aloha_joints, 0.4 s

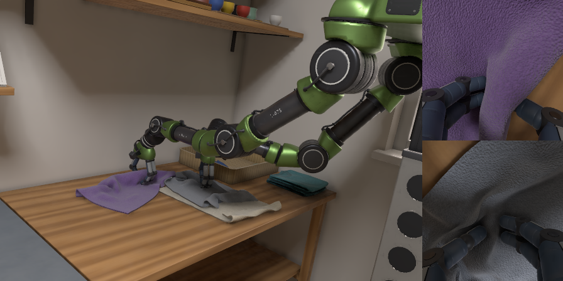R joints -30 29 71 -35 -80 -120, 629 21 22, 0 0 -100, -86 50 0, 16, tips 0 -16 143, 12 17 145, -12 17 146. L joints -3 43 47 -12 -50 -161, 780 207 16, 1 0 -100, 98 21 1, 9, tips 0 12 140, 12 -14 142, -12 -14 142. Torso joints 588. Base. Camera -284 1087 533, 63 -74 -23, -73 -67 13
[-0.045, 0.750, 0.814, -0.210, -0.877, -2.810, 0.07, 0.000, 0.012, 0.140, 0.012, -0.014, 0.142, -0.012, -0.014, 0.142, -0.520, 0.512, 1.244, -0.603, -1.397, -2.101, 0.13, 0.000, -0.016, 0.143, 0.012, 0.017, 0.145, -0.012, 0.017, 0.146, 0.588, 0.000, 0.000, 0.000]

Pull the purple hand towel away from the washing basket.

[-0.046, 0.754, 0.799, -0.212, -0.866, -2.807, 0.12, 0.000, 0.017, 0.144, 0.012, -0.015, 0.146, -0.012, -0.015, 0.146, -0.520, 0.511, 1.235, -0.602, -1.391, -2.098, 0.09, 0.000, -0.015, 0.144, 0.012, 0.014, 0.145, -0.012, 0.014, 0.146, 0.588, 0.000, 0.000, 0.000]
